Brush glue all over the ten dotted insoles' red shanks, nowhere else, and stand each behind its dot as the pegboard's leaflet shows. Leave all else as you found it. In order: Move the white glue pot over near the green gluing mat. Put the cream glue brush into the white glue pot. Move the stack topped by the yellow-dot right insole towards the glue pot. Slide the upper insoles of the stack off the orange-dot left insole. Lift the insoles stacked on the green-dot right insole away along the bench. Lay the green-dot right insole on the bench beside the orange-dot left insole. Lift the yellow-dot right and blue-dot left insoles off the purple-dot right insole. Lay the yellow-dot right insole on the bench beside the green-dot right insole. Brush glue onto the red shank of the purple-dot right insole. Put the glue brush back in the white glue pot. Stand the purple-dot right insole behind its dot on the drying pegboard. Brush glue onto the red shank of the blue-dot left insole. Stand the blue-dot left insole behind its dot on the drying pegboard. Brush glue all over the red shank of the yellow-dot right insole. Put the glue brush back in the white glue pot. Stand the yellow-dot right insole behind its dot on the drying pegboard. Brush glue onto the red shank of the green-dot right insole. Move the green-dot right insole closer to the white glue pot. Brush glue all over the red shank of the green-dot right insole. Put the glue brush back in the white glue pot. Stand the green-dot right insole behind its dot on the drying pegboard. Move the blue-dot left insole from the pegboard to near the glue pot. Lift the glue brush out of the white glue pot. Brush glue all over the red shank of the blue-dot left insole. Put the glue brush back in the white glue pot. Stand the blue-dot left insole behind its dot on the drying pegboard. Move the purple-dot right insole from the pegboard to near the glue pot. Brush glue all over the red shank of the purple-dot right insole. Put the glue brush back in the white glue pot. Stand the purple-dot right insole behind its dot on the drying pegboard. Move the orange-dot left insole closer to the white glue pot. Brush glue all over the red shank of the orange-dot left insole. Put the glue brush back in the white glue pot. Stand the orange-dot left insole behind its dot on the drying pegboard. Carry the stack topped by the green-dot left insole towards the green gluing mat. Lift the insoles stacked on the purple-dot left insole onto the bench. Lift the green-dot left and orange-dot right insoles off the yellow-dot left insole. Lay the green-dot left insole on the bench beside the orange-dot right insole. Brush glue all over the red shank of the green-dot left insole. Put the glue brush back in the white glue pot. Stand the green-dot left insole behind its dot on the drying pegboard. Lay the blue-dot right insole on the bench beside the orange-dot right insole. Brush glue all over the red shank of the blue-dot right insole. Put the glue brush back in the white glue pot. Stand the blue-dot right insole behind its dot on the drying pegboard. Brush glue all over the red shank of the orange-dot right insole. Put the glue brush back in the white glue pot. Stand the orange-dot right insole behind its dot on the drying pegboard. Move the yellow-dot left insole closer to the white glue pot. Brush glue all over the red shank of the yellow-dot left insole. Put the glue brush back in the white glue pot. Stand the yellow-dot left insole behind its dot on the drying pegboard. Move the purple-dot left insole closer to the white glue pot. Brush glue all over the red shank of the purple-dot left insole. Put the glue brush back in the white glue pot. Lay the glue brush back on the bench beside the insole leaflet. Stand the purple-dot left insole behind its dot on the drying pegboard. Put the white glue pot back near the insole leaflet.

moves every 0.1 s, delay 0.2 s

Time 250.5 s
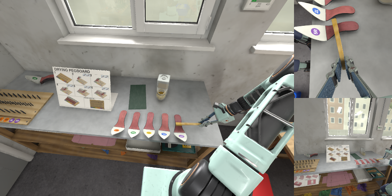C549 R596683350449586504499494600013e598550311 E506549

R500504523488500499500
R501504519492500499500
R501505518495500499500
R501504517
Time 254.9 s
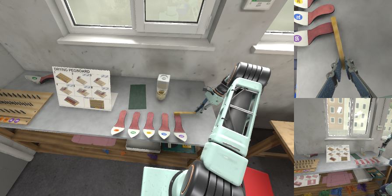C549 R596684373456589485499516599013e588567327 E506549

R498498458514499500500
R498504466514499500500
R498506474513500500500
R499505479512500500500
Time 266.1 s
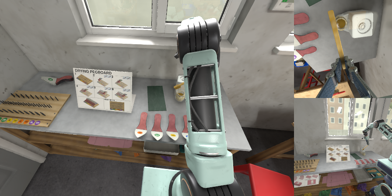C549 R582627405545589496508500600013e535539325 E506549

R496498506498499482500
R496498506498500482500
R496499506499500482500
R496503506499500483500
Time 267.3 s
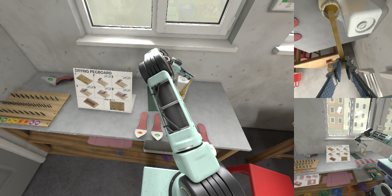C549 R579638410584554493508500600013e513566334 E506549

R506516500501500508500
R508512499501500508500
R509510499500500508500
R509509499500500509500
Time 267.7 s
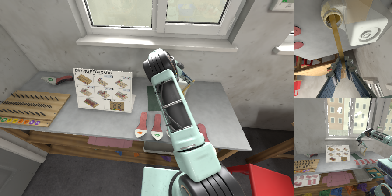C549 R580646410577563494508500600013e516565335 E506549

R510509499501500509500
R509507499501500507500
R506506500501499506500
R503504500
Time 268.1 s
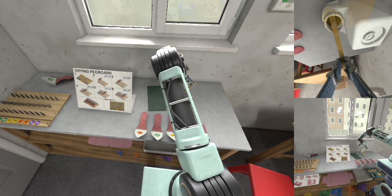C549 R584650410569573494508500600013e523561336 E506549

R501501500500500501527
hold
hold
hold
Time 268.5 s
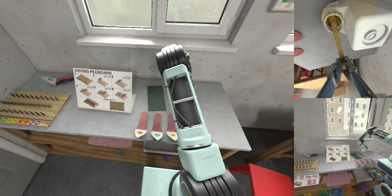C549 R586652410565576495507500600014e526560336 E506549

hold
hold
hold
hold
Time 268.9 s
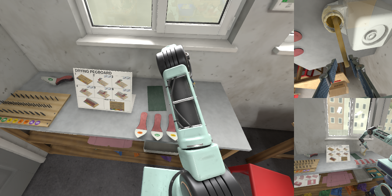C549 R586652410565576495507500600040e526560336 E506549

hold
hold
R499498500
R494493500
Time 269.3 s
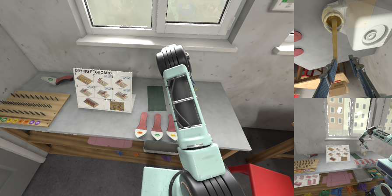C549 R586652410565576495507500600040e526560336 E506549

R490486498501500501488
R493483484503497507500
R499483468505494514500
R508489453506492520500
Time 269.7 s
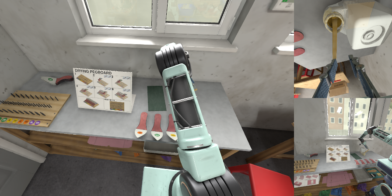C549 R584650410564576495507500600040e525557334 E506549

R513498446507490523500
R515503445508490524500
R514504446508490523500
R514505449507490521500e553472454
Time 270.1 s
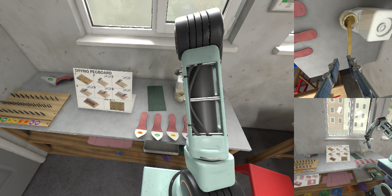C549 R586645394545589507498493600028e536529316 E506549

R514505454507491519500e546483461
R512506459507492518500e544491467
R512508459507492518500e543497470
R513509457507492518500e542502474
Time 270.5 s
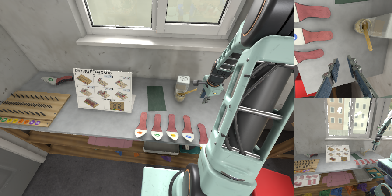C549 R592647369509596525487477596028e558516297 E506549

R513509456508492519500e544507476
R514512451510490521500
R516515444512489523500
R517517441513489524500
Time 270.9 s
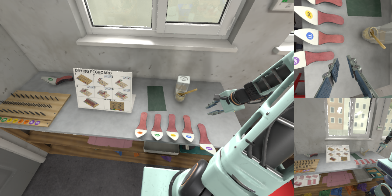C549 R598650350481592534484462591028e576516285 E506549

R517519441512490524500
R516522440512490523500
R516523441513490523500
R515527445512491521500
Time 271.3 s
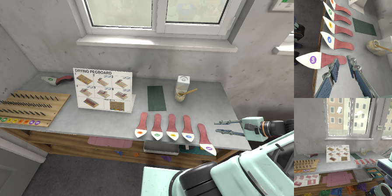C549 R606656326446572544487441580028e604530274 E506549

R513532452510492518500
R507531468506494512500
R503526486502497505500
R500516497500499501500
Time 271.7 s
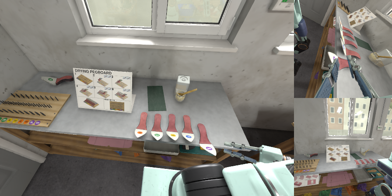C549 R613668303422542546499425566028e627561262 E506549

hold
hold
hold
R497504502
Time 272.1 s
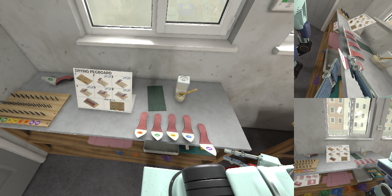C549 R613675299419537545501423564028e630571260 E506549

R493509504
R488512506
R486513508
R485511509500501500500
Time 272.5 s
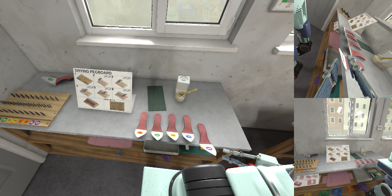C549 R613676300419537545501424565028e630572261 E506549

R485509509
R486507507
R490505506
R495502503
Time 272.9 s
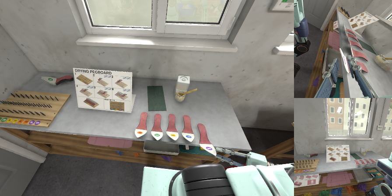C549 R605681303419537546502424565028e631574263 E506549

hold
R500500500
R500500500500500500472
hold
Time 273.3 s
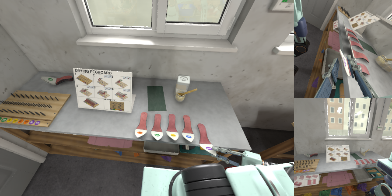C549 R602683305419537545501424565028e631574263 E506549

hold
hold
hold
hold
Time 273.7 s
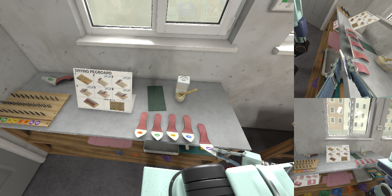C549 R602683305419537545501424565009e631574263 E506549

hold
hold
hold
hold
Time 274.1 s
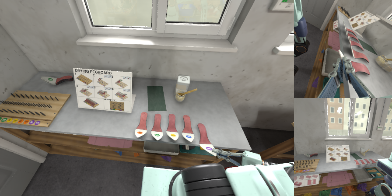C549 R602683305419537545501424565003e631574263 E506549

R500491500
R500479500
R500465500
R500455500
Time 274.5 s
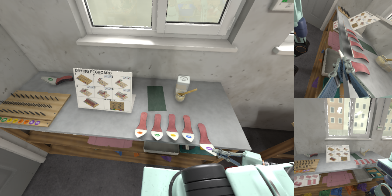C549 R602681305419537545502424565003e630573263 E506549

R500461500
R499474500
R500487500
hold
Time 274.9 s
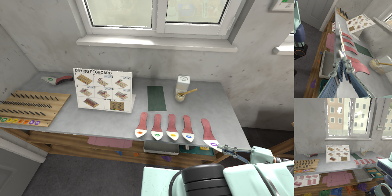C549 R603665305420538546501424565003e625557263 E506549

hold
hold
hold
B500501500
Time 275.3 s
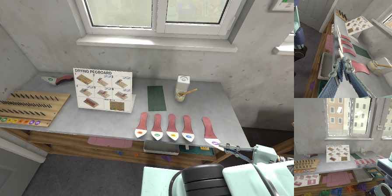C549 R602662305419537545501424565003e624555262 E506549

B500503500
B500506500
B500509500
B500511500
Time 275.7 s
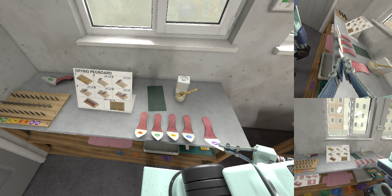C549 R602662305419537545501424565003e624555262 E506549

B500513500
B500515500
B500518500
B500520500
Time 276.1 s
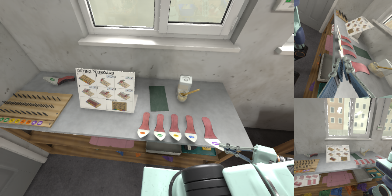C549 R602662305419537545501424565003e624555262 E506549

B500522500
B500524500
B499527500
B499529500
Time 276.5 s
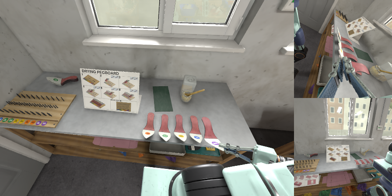C549 R602662305419537545501424565003e624555262 E506549

B500530500
B500531500
B500532500
B500533500
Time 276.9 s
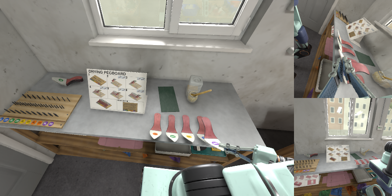C549 R602662305419537545501424565003e624555262 E506549

B500536500
B500536500
B499537500
B499538500
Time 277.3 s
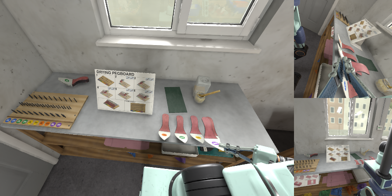C549 R603662305419537545501424565003e624555262 E506549

B500539500
B500540500
B500540500
B500539500
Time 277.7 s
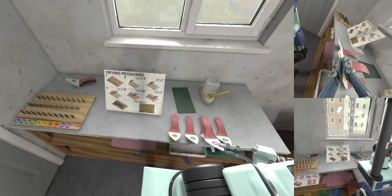C549 R603662305419537545501424565003e624555262 E506549

B500539500
B499539500
B499539500
B500539500
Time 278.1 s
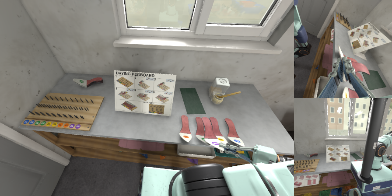C549 R602662305419537545501424565003e622555263 E506549

B500538501
B500537501
B500537500
B500535499
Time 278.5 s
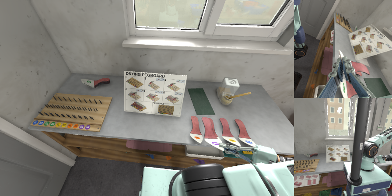C549 R603662305419537545501424565003e624555262 E506549

B499534500
B499532500
R500500500 B500531500
B500530500
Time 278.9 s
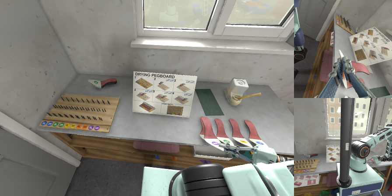C549 R603662305419537545501424565003e625555262 E506549

B500528500
B500526500
B500524500
B500522500
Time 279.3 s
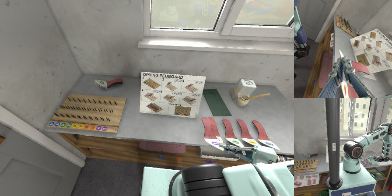C549 R602662305419537545501424565003e624555262 E506549

B500520500
B500518500
B500515500
B500513500
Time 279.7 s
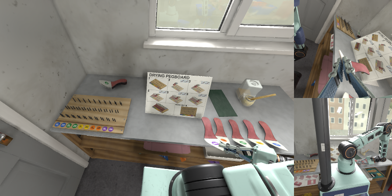C549 R602662305419537545501424565003e624555262 E506549

B500511500
B500508500
B500506500
hold
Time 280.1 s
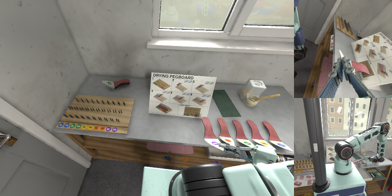C549 R602662305419537545501424565003e624555262 E506549

hold
hold
R495495506502498498500
R488488514505495495500
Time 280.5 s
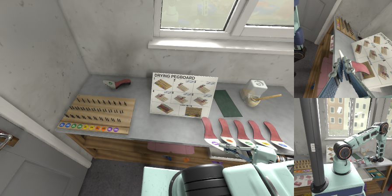C549 R602662305419537545501424565003e624555262 E506549

R479479525509491490500
R471472534513488487500
R464471539515485485500
R461473541517483484500
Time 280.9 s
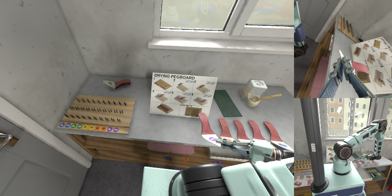C549 R597657311419540542490419558003e620548265 E506549

R458474542518481484500
R458475541518481484500
R457477540518480485500
R456479540519478485500
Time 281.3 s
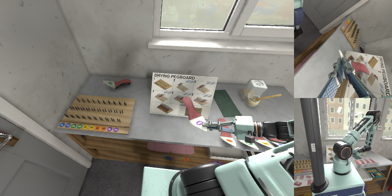C549 R582646326420549534462414534003e607533272 E506549

R455481541519477486500
R454482541519476487500
R455485539518475488500
R455487538517475489500
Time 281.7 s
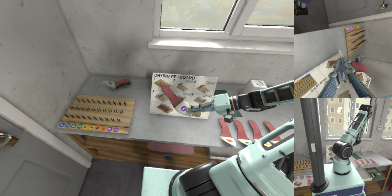C549 R562636343423560523438422494003e594524279 E506549

R455488537517474490500
R454490537517473490500
R454493535517473491500
R454495534516473492500
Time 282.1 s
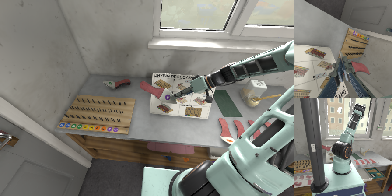C549 R539629362429569509439444444003e585522289 E506549

R454497533515473494500
R454500533515471495500
R454502532514471495500
R454503530513471496500
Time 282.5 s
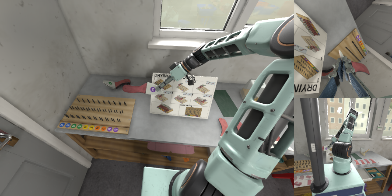C549 R518627377436577497465467412003e577528305 E506549

R453506529513470497500
R454509528512470498500
R454511527511470499500
R454514525511470500500
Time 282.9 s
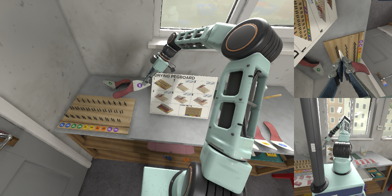C549 R498629390445582485509487401003e565540323 E506549

R458520519509472501500
R463525514507476501500
R469534505506480501500
R478546493504487501500
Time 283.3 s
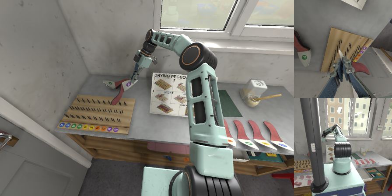C549 R478635400455585474552501415003e544562338 E506549

R489545487502493501500
R497532489
R500517493
R500506497
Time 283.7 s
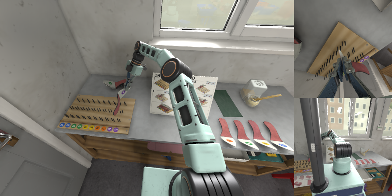C549 R467653398460587469570507429003e533575342 E506549

hold
hold
hold
R501504500
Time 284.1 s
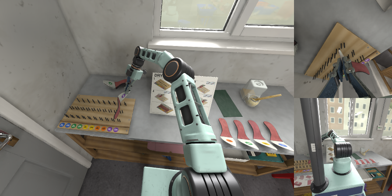C549 R467657396460587470570507429003e535575342 E506549

R502508500499501501500
R503510500498501501500
R503510501
R501511500499500500500
